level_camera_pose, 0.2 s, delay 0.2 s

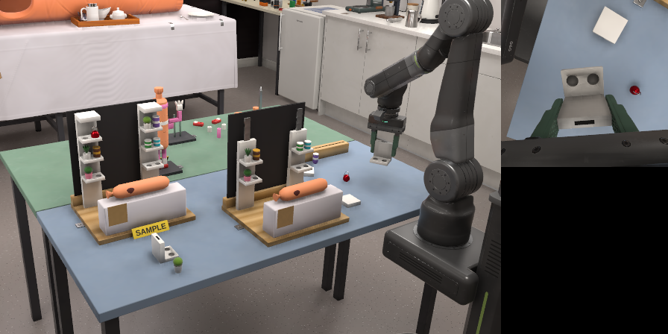R 453 687 1742, 0 100 0, -89 0 46, 57. Base. Camera 1607, 1 40 92, 100 -3 0
R613672686500600500411500546057 B500500500

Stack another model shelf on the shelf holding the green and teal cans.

R595656678500600500402500518049
